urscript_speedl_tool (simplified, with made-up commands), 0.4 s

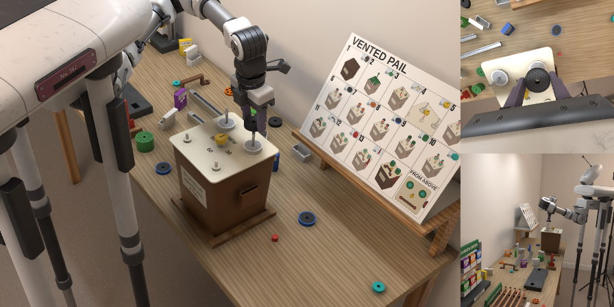R 70 788 1038, 10 99 7, 59 0 -81, 48. Base. Camera 1117, 1 65 76, 100 -1 0

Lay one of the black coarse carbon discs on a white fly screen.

speedl(in_tool([-0.001, 0.001, 0.026, 0.00, 0.00, 0.00]), a=5)
rq_move(149)
set_base([0.000, 0.000, 0.000])
